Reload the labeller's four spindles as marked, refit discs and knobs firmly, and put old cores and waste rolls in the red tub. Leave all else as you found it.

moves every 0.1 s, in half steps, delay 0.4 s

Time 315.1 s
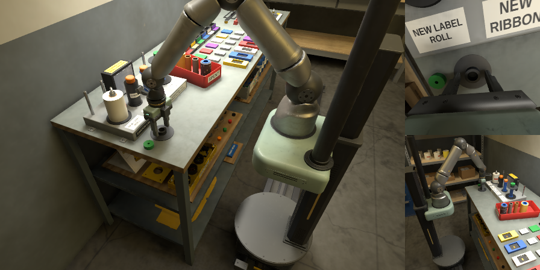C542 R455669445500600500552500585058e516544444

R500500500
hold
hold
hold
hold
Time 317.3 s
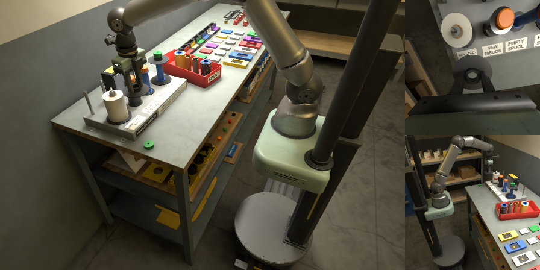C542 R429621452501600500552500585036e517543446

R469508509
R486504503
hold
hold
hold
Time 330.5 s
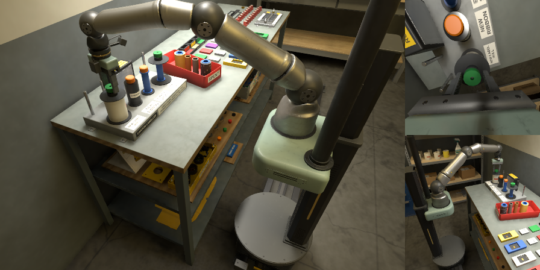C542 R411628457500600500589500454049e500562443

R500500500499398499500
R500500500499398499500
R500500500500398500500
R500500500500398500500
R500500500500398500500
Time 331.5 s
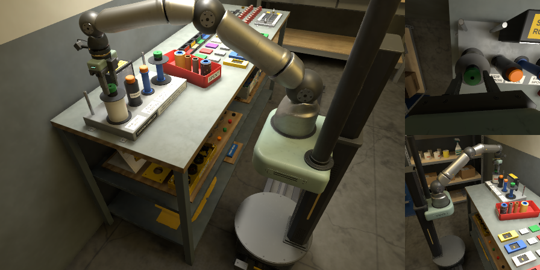C542 R411628457500600500508500600049e501562452

R500500500500398500500
R500500500500398500500
R500500500500398500500
R500500500500398500500
R500500500500396500500
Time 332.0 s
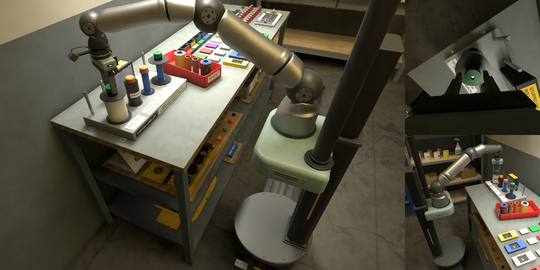C542 R411628457500600500422500562049e502563456

R500500500500396500500
R500500500500398500500
R500500500499398501500
R500500500500404500500
R500500500500440500500
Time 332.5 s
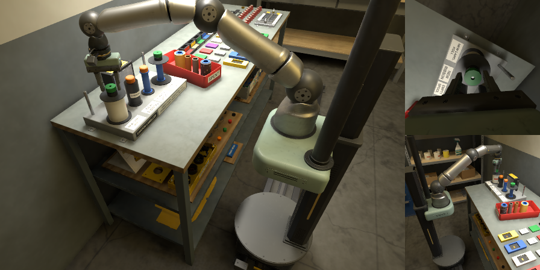C542 R411628457500600500405500469049e502565460

hold
hold
R501500501500500500477
R500500500
R500500500
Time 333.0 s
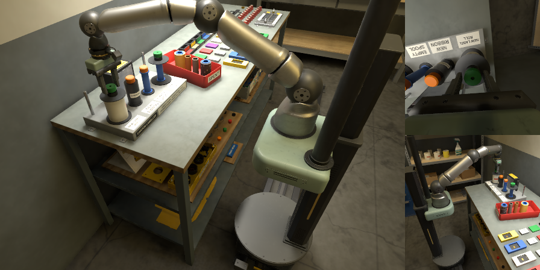C542 R411628457500600500452500412049e502566463

hold
R500500500500508500500
R500500500500544500500
R500500500500582500500
R500500500500600500500
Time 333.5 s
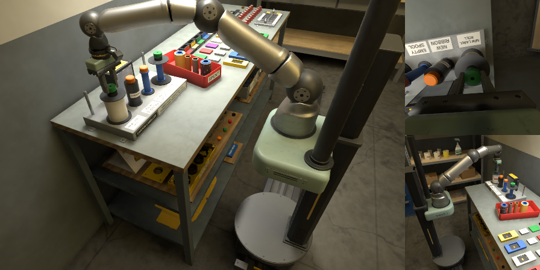C542 R411628457500600500452500412036e502566463

R500500500500604500500
R500500500500604500500e500498492
R501500501500602500500
R501500501500602500500
R501500501500602500500
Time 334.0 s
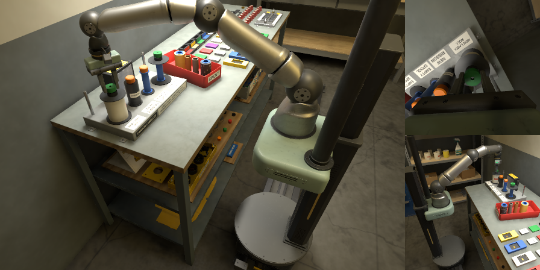C542 R411628457500600500410500457036e502564460

R501500501500602500500
R501500501500604500500
R503500500500604500500
R503500500500604500500
R503500500500602500500
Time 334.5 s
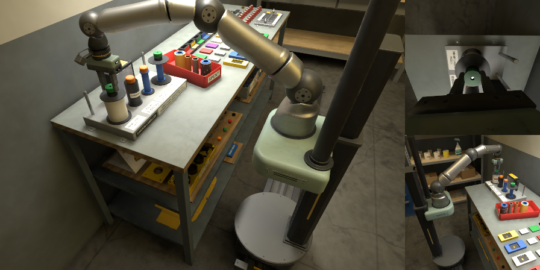C542 R411628457500600500414500550036e502563456

R503500500499602499500
R503500500500604500500
R503500500500602500500
R504500498500602500500
R504500498500604500500
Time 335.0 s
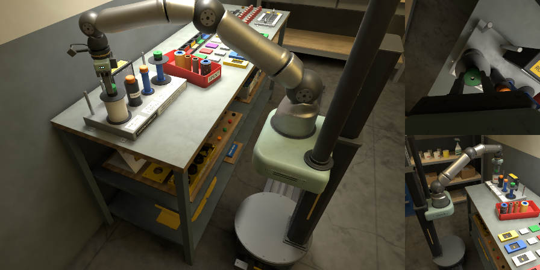C542 R411628457500600500494500600036e501562452

R504500498500602500500
R503500497500602500500
R503500497500602500500
R503500497500604500500
R501500499500604500500
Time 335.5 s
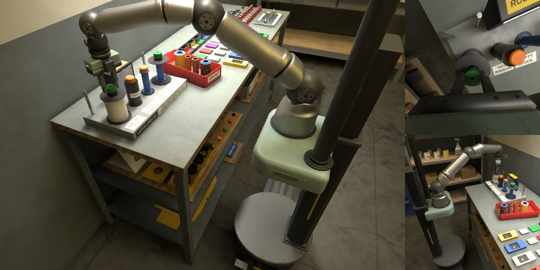C542 R411628457500600500585500552036e501562447

R501500499500602500500
R500502497500602500500
R500502497500602500500
R500502497500602500500
R500502497500596500500
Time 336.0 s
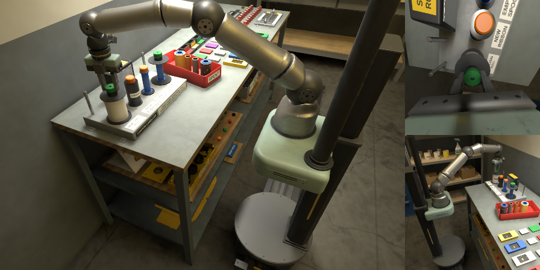C542 R411628457500600500594500467036e500562443

R499500499500560500500
R499500499500520500500
hold
hold
R499500499500500500513
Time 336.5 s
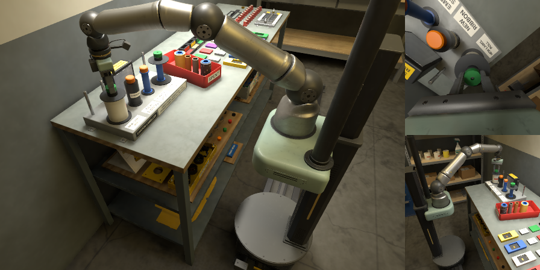C542 R411628457500600500529500404036e500563439

hold
hold
hold
hold
R501500501
R501500501500476500500
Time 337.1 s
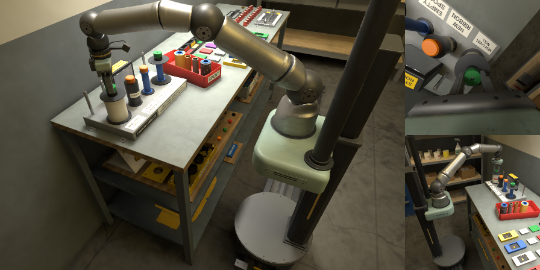C542 R411628457500600500527500404036e500563439

R500500500500434500500
R499500501500406500500
R500500500500398500500
R500500500500398500500
R500500500500398500500
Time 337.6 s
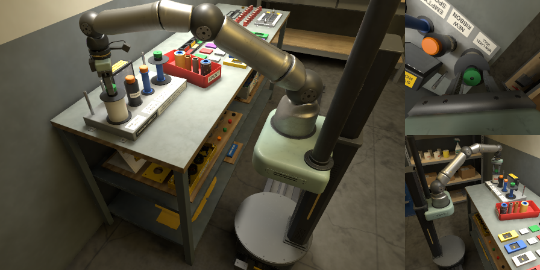C542 R411628457500600500541500409049e500563440

R500500500500396500500
R501500501500398500500
R500500500500398500500
R500500500500398500500
R500500500500398500500
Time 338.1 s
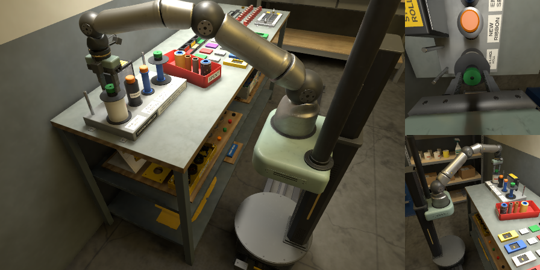C542 R411628457500600500598500482049e501562444

R500500500499398499500
R500500500499396499500
R500500500500396500500
R500500500500398500500
R500500500500398500500
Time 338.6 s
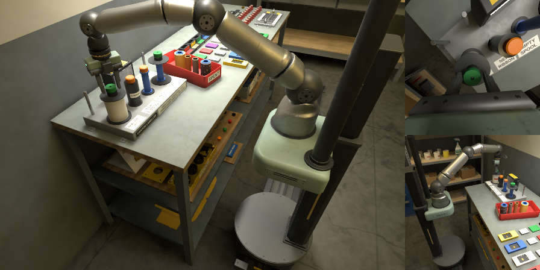C542 R411628457500600500570500572049e501562449

R500502500500398500500
R500500500500398500500
R500500500500398500500e502504524
R500500500500398500500
R500500500500398500500
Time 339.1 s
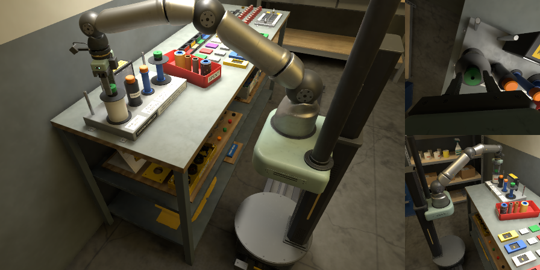C542 R411628457500600500479500598049e501562453

R499500499500396500500
R500500500500396500500
R501500501500398500500
R500500500500398500500
R500500500500398500500
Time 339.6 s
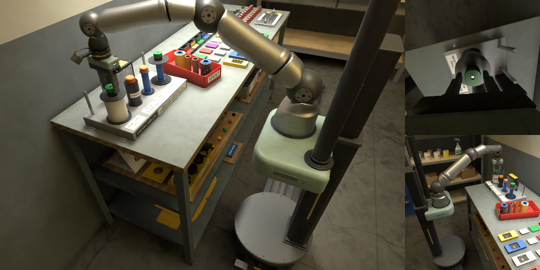C542 R411628457500600500407500537049e501564458

R500500500500398500500
R500500500500398500500
R500500500500420500500
R500500500500462500500
hold
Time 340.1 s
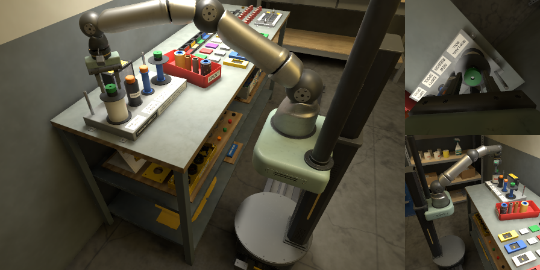C542 R411628457500600500418500443049e502565462

hold
R500500500499500499477
hold
R500502500
hold
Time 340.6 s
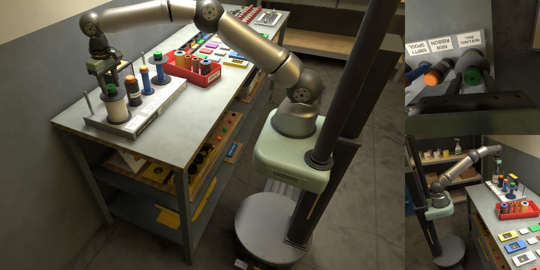C542 R411628457500600500452500412049e502566463

R500502500500524500500
R500502500500566500500
R500502500500594500500
R500502500500602500500
R500502500500602500500
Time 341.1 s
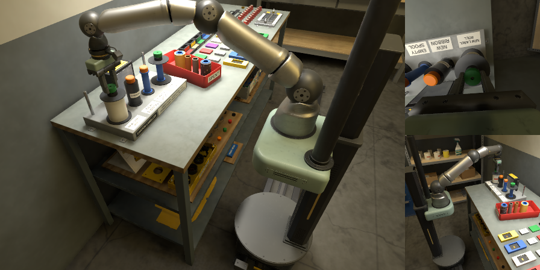C542 R411628457500600500446500416036e501566463

R500502500500602500500
R501502501500604500500
R501502501500604500500
R501502501500602500500
R501502501500602500500
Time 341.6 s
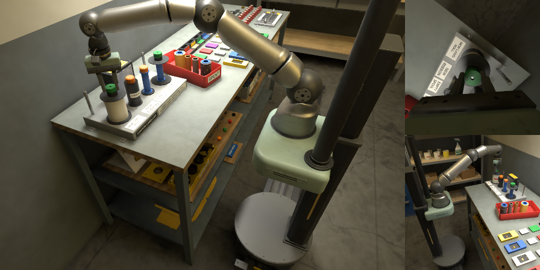C542 R411628457500600500400500494036e501564459

R503502500500604500500
R503502500500604500500
R503502500500602500500
R503502500500602500500
R503502500500602500500
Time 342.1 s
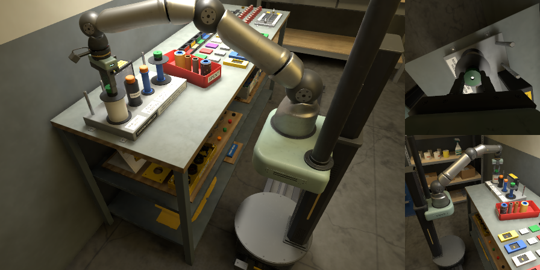C542 R411628457500600500448500586036e501563454

R503502500500602500500
R503502500500604500500e498498493
R503502500500604500500
R503502500499602499500
R501502499499602499500
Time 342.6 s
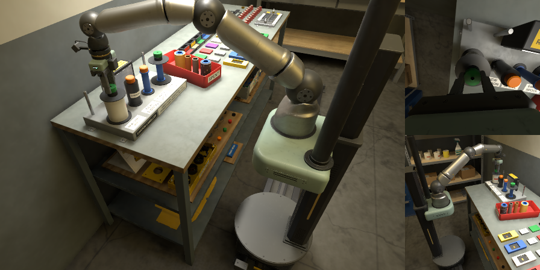C542 R411628457499600500533500594036e501562450

R501502499499602499500
R501502499499602499500
R501502499499604499500
R501502499499604499500
R501502499499602499500
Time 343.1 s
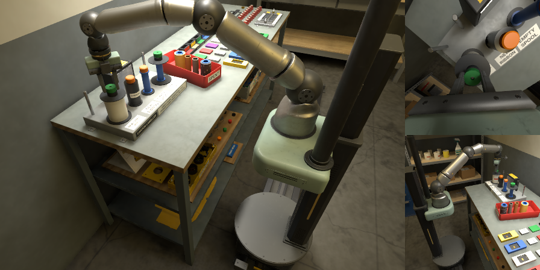C542 R411628457499600500599500516036e501562447

R501502499499602499500
R501502499500602500500
R501502499500604500500
R501502499500580500500
R500502500500538500500
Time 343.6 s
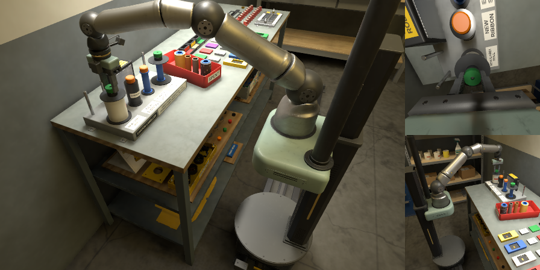C542 R411628457500600500568500426036e500562442

hold
hold
R500502500500498500513
hold
hold
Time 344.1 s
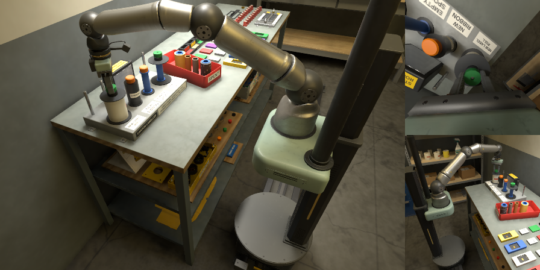C542 R411628457500600500527500404036e500563439

hold
R500498500499494501500
R500500500500456500500
R500500500500418500500
R500500500500400500500
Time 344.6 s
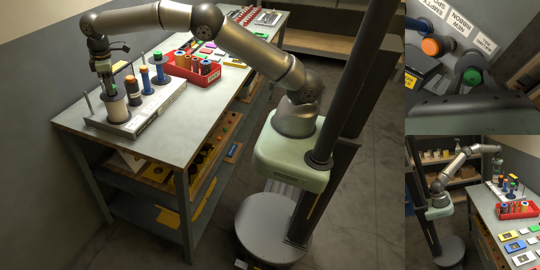C542 R411628457500600500528500404049e500563439

R500500500500398500500
R500500500500398500500
R500500500500398500500
R501498501500398500500
R500500500500398500500
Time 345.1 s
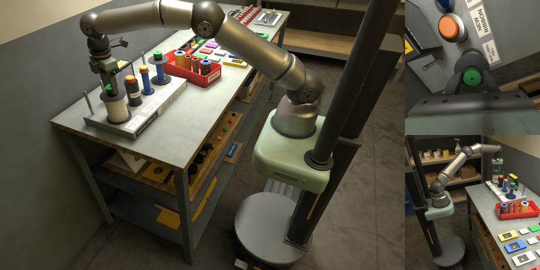C542 R411628457500600500584500446049e500562443

R500500500500396500500
R500500500500396500500
R500500500500398500500
R500500500500398500500
R500500500500398500500
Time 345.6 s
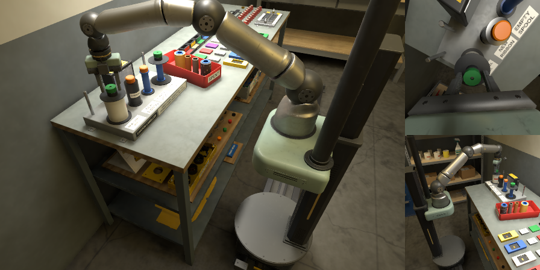C542 R411628457500600500592500540049e501561447

R500500500500398500500
R500500500500398500500
R500500500500398500500
R500502500500398500500
R500502500500398500500
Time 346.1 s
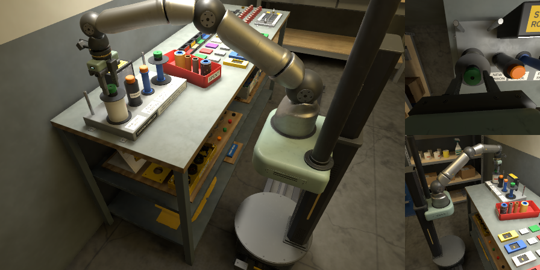C542 R411628457500600500518500598049e502562451

R500500500500396500500
R500500500500396500500
R500500500501398501500
R500500500501398501500
R500500500500398500500
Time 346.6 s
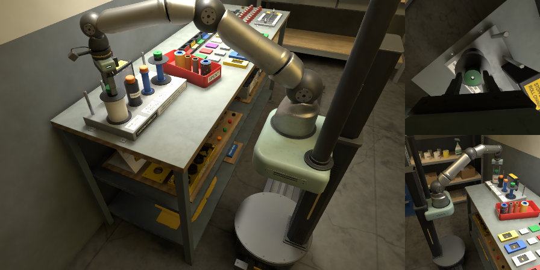C542 R411628457500600499428500569049e502563456

R500500500500398500500
R500500500500398500500
R500500500500396500500
R500502500500396500500
R500500500500406500500
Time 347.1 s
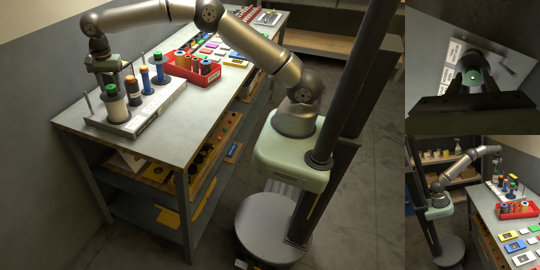C542 R411628457500600500402500479049e502564460

R500498500500442500500
R499500499500480500500
R500500500
R500500500500500500477
hold
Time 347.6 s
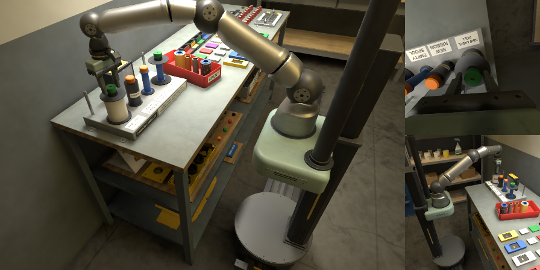C542 R411628457500600500451500413049e502566463

hold
hold
hold
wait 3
R500500500500508500500
R500500500500542500500
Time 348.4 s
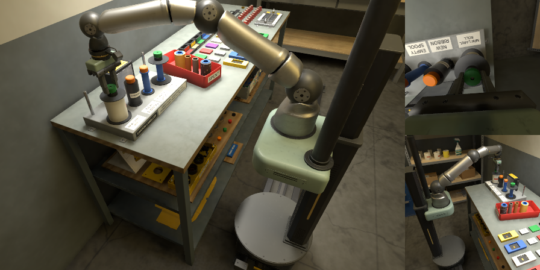C542 R411628457500600500452500412036e502566463

R500502500500580500500
R500502500500596500500e500496494
R500502500500598500500
R500502500500600500500
R500502500500600500500
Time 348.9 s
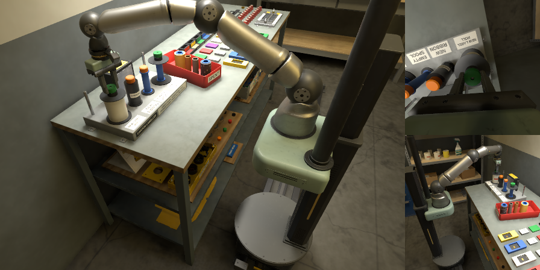C542 R411628457500600500427500432036e502565461

R501502501500600500500
R501502501500600500500
R501502501500600500500
R501502501500598500500
R503502500500600500500
